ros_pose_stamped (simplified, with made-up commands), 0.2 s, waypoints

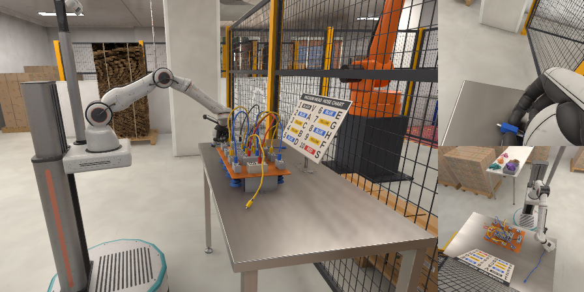R 711 214 877, -25 14 -96, 48 88 0, 2, tips 25 48 154, 26 81 156, 9 62 95, -14 58 85, -30 58 76. Base. Camera 205 -1385 1368, 31 91 -28, 95 -32 -1
pose: {position: {x: 0.7106, y: 0.2144, z: 0.8767}, orientation: {x: -0.246, y: -0.958, z: -0.035, w: 0.141}}
gripper: {position: 0.0018}
thumb: {thumb_x: 0.0246, thumb_y: 0.0482, thumb_z: 0.1536}
index: {index_x: 0.0258, index_y: 0.0807, index_z: 0.1561}
middle: {middle_x: 0.0091, middle_y: 0.0620, middle_z: 0.0947}
ring: {ring_x: -0.0137, ring_y: 0.0578, ring_z: 0.0849}
little: {little_x: -0.0300, little_y: 0.0580, little_z: 0.0764}
base: {forward: 0.0000, left: 0.0000, turn_left: 0.000}

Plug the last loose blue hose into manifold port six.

pose: {position: {x: 0.7106, y: 0.2141, z: 0.8815}, orientation: {x: -0.246, y: -0.958, z: -0.035, w: 0.141}}
gripper: {position: 0.0003}
thumb: {thumb_x: 0.0276, thumb_y: 0.0702, thumb_z: 0.1436}
index: {index_x: 0.0298, index_y: 0.0597, index_z: 0.1441}
middle: {middle_x: 0.0091, middle_y: 0.0629, middle_z: 0.0921}
ring: {ring_x: -0.0147, ring_y: 0.0588, ring_z: 0.0818}
little: {little_x: -0.0300, little_y: 0.0590, little_z: 0.0734}
